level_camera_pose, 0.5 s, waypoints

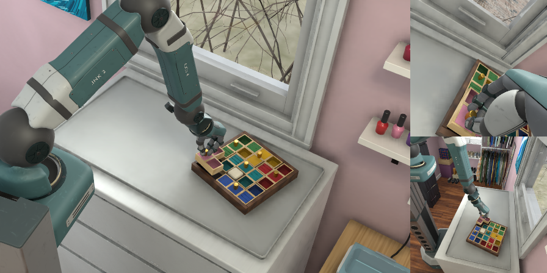R 72 1133 1141, -13 99 0, 81 11 58, 4, tips 16 37 124, 24 59 126, 7 53 124. Base. Camera 1222, 4 69 73, 100 -6 0
R518783535487599500581511558004t500500500i500500500m500500500 B500500500

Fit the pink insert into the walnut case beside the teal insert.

R519784535494600501579504561000t501507498i498492497m500499499
